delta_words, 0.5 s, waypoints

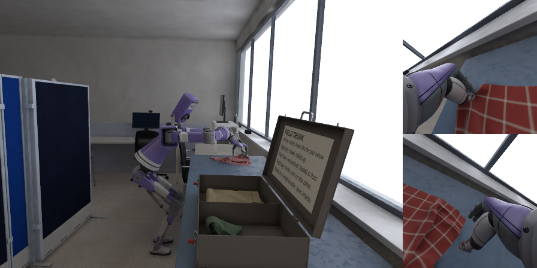R 326 453 2228, -1 100 1, 95 2 -32, 63, tips 15 8 124, 21 86 126, 4 86 126, -12 86 122. L 430 509 2517, 9 99 6, -83 11 -55, 0, tips 16 -43 123, 21 -55 126, 4 -53 125, -13 -49 122. Base. Camera 543, 0 12 99, 100 -3 0

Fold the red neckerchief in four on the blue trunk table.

R right 30 down 57 away 15 tipnear 1 cw 5 tipright 2t500500500i500500500m500500500r500500500 L right 0t500492497i500507498m500501499r500500500 B500500500
